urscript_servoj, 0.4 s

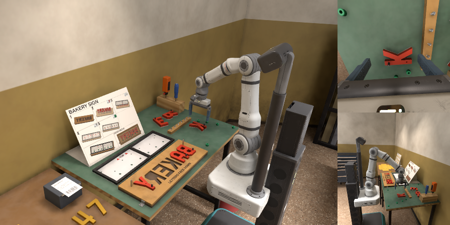R joints 20 4 124 1 52 -111, 417 -125 918, 0 1 -100, 100 1 0, 110. Torso joints 373. Base. Camera -340 1349 1762, 49 -74 -45, -82 -58 6
servoj([0.3428, 0.0693, 2.1659, 0.0131, 0.9148, -1.9311])
rq_move(0)
set_torso([0.373])
set_base([0.000, 0.000, 0.0000])

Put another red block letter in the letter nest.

servoj([0.4311, 0.1875, 2.1317, 0.0003, 0.8263, -2.0118])
set_base([0.000, 0.000, 0.0001])
